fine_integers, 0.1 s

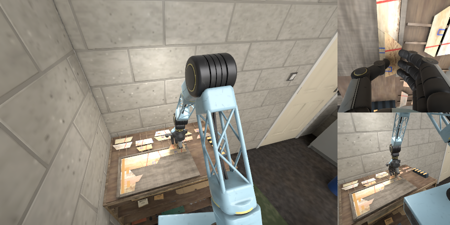R 653 97 85, 8 2 -100, 98 20 8, 20, tips 0 -23 176, 30 21 178, 0 21 178, -30 21 178. Base. Camera 26 199 886, 79 -4 -61, -5 -100 0
65290,9693,8534,19533,23924,1006,2015,0,-2262,17598,3034,2062,17815,0,2084,17764,-3034,2065,17817,0,0,0

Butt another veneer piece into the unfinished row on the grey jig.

60145,14287,7319,19486,23868,1081,500,0,-1788,17431,3034,1715,17691,0,1947,17710,-3034,1773,17723,-1,0,1
